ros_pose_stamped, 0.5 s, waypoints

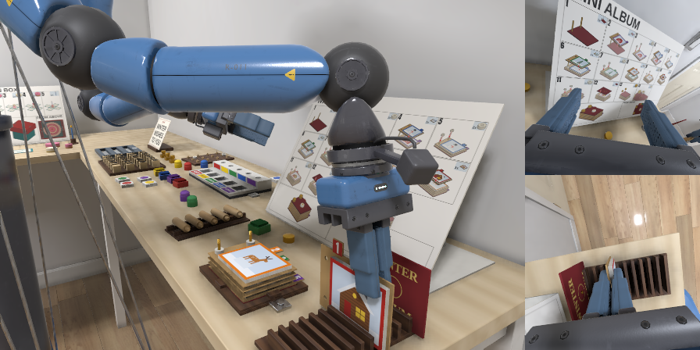R 682 -276 88, 14 -16 -98, -76 -65 0, 7. L 497 85 195, 92 10 -39, 25 -90 35, 88. Base. Camera 633 -674 317, -18 95 -26, 98 18 -2
right_pose: {position: {x: 0.6819, y: -0.2765, z: 0.0884}, orientation: {x: 0.903, y: -0.416, z: 0.095, w: 0.043}}
right_gripper: {position: 0.0070}
left_pose: {position: {x: 0.4972, y: 0.0852, z: 0.1954}, orientation: {x: 0.807, y: 0.205, z: 0.548, w: 0.074}}
left_gripper: {position: 0.0879}
base: {forward: 0.0000, left: 0.0000, turn_left: 0.000}

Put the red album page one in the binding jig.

right_pose: {position: {x: 0.6770, y: -0.2656, z: 0.2019}, orientation: {x: 0.898, y: -0.434, z: 0.074, w: 0.014}}
right_gripper: {position: 0.0066}
left_pose: {position: {x: 0.4970, y: 0.0852, z: 0.1952}, orientation: {x: 0.807, y: 0.205, z: 0.548, w: 0.074}}
base: {forward: 0.0000, left: -0.0001, turn_left: 0.000}
